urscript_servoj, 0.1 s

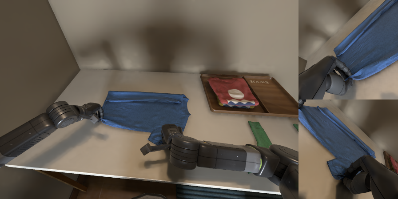R joints 56 29 -80 130 16 -97 78, 374 -32 803, 6 2 -100, 99 15 6, 0, tips 16 44 122, 21 57 126, 4 55 124, -13 51 121, -28 53 109. L joints 25 63 -32 119 39 -60 38, 463 301 797, 6 -1 -100, -99 12 -6, 0, tips 17 -44 121, 21 -59 125, 4 -58 125, -12 -53 122, -28 -55 109. Torso joints 241. Base. Head 6 41. Camera 119 10 1330, 69 7 -72, 10 -100 -1
servoj([0.9720, 0.5068, -1.3996, 2.2757, 0.2772, -1.6877, 1.3683]) # right
rq_move(255) # right
set_thumb([0.016, 0.044, 0.122]) # right
set_index([0.021, 0.057, 0.126]) # right
set_middle([0.004, 0.055, 0.124]) # right
set_ring([-0.013, 0.051, 0.121]) # right
set_little([-0.028, 0.053, 0.109]) # right
servoj([0.4279, 1.0931, -0.5505, 2.0711, 0.6860, -1.0552, 0.6677]) # left
rq_move(255) # left
set_thumb([0.017, -0.044, 0.121]) # left
set_index([0.021, -0.059, 0.125]) # left
set_middle([0.004, -0.058, 0.125]) # left
set_ring([-0.012, -0.053, 0.122]) # left
set_little([-0.028, -0.055, 0.109]) # left
set_torso([0.241])
set_base([0.000, 0.000, 0.0000])
set_head([0.0981, 0.7221])

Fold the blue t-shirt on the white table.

servoj([0.9948, 0.5071, -1.3621, 2.2669, 0.3303, -1.6866, 1.3494]) # right
set_thumb([0.017, 0.059, 0.115]) # right
set_index([0.020, 0.044, 0.121]) # right
set_middle([0.005, 0.050, 0.122]) # right
servoj([0.4447, 1.0960, -0.5452, 2.0659, 0.7218, -1.0643, 0.6563]) # left
set_thumb([0.017, -0.056, 0.116]) # left
set_index([0.020, -0.047, 0.121]) # left
set_middle([0.005, -0.053, 0.123]) # left
set_base([0.000, 0.000, 0.0001])
set_head([0.0999, 0.7226])
